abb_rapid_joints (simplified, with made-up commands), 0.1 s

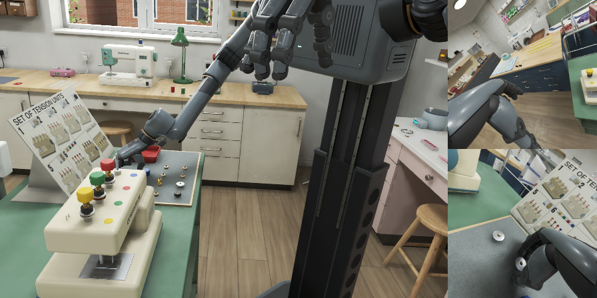R joints -9 53 -34 78 -6 -23 80, 442 -480 26, 3 -2 -100, 93 -37 3, 34, tips 17 21 124, 26 72 124, 6 72 125, -13 40 67. L joints 37 67 -12 127 61 -95 48, 548 258 542, 0 0 -100, -100 0 0, 96, tips 17 13 122, 29 -106 123, 6 -107 125, -18 -107 121. Torso joints 866. Camera 858 515 597, -59 -70 -40, -78 62 6
T_ROB_R: MoveAbsJ [-9.0,53.3,-33.8,78.2,-5.8,-23.3,80.5], v10, fine, tool0;
T_ROB_R: g_MoveTo 34.3;
T_ROB_R: Set_thumb [16.8,21.1,123.7];
T_ROB_R: Set_index [25.8,72.0,124.4];
T_ROB_R: Set_middle [5.6,71.8,124.9];
T_ROB_R: Set_ring [-13.1,40.2,66.5];
T_ROB_L: MoveAbsJ [36.7,67.2,-12.5,126.6,60.8,-95.0,48.1], v10, fine, tool0;
T_ROB_L: g_MoveTo 96.0;
T_ROB_L: Set_thumb [16.9,12.6,122.0];
T_ROB_L: Set_index [29.1,-106.0,123.5];
T_ROB_L: Set_middle [5.6,-106.9,124.6];
T_ROB_L: Set_ring [-18.0,-107.0,121.0];
Set_torso [865.6];

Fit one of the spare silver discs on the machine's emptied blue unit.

T_ROB_R: MoveAbsJ [-9.0,53.1,-33.7,78.0,-6.0,-23.2,80.5], v10, fine, tool0;
T_ROB_R: g_MoveTo 24.8;
T_ROB_R: Set_thumb [16.8,26.1,123.7];
T_ROB_R: Set_index [25.8,68.1,124.4];
T_ROB_R: Set_middle [5.6,65.9,124.9];
T_ROB_R: Set_ring [-13.1,40.2,66.6];
T_ROB_L: MoveAbsJ [36.8,67.2,-12.6,126.6,60.7,-95.1,48.1], v10, fine, tool0;
